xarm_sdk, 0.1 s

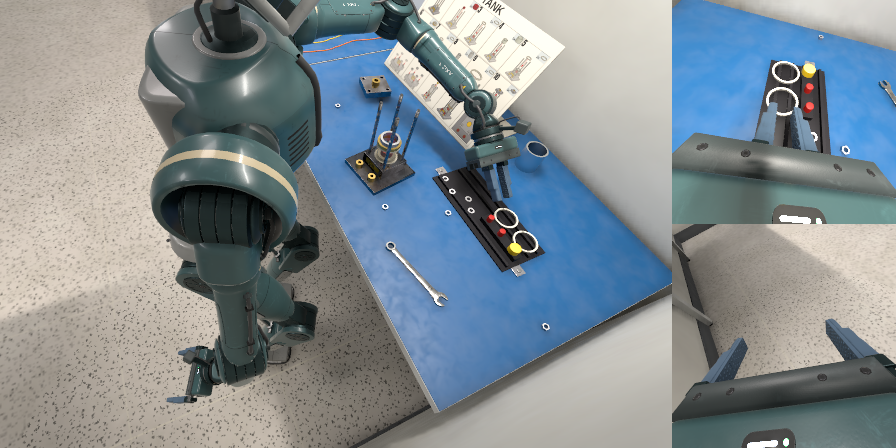R -183 -311 478, -82 -1 -57, -1 100 0, 110. L 589 22 951, 34 -75 -57, -92 -40 -1, 20. Base. Camera 165 -491 1568, 6 55 -84, 100 2 9
right.set_servo_cartesian([-183.0, -310.8, 477.8, -179.9, -55.0, -179.4])
right.set_gripper_position(850)
left.set_servo_cartesian([589.1, 21.9, 951.5, -179.0, -55.2, -67.1])
left.set_gripper_position(158)
base.move(0.0, 0.0, 0.0)

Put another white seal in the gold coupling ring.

left.set_servo_cartesian([592.9, 12.5, 948.9, -178.6, -55.1, -66.2])
